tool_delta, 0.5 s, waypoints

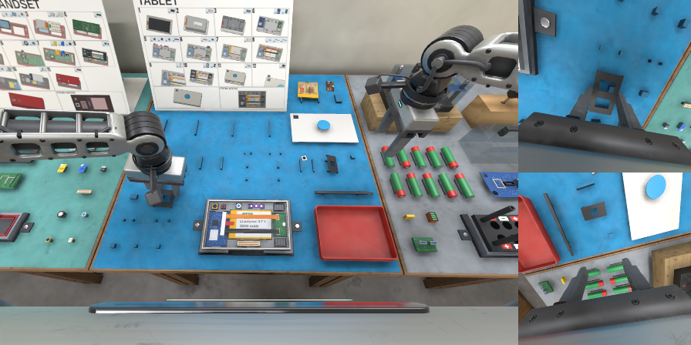R 296 409 344, 0 100 0, 4 0 100, 62. L -231 501 261, -17 98 0, -98 -17 0, 43. Base. Head 0 58. Camera 520, 0 85 53, 100 0 0

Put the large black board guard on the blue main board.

L519480460504500500496 E500499
